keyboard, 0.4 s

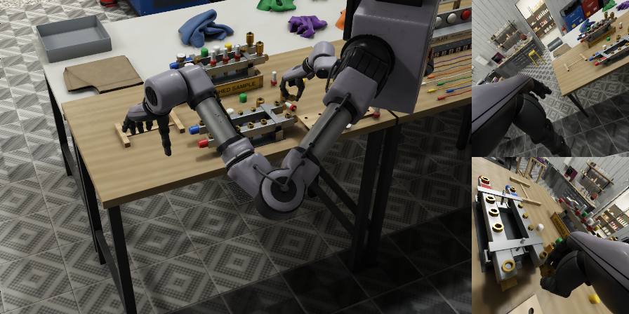R 199 1222 1938, 1 100 1, -88 0 48, 22, tips 15 27 124, 22 64 126, 5 64 125, -12 43 56, -28 40 51. L -198 877 1204, 0 100 0, 56 0 -83, 96, tips 15 12 123, 26 -105 124, 5 -106 125, -16 -106 122, -40 -102 103. Base. Camera 1335, 0 61 79, 100 1 0

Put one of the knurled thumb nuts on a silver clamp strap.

R> a39 r10 s25 q26 x15
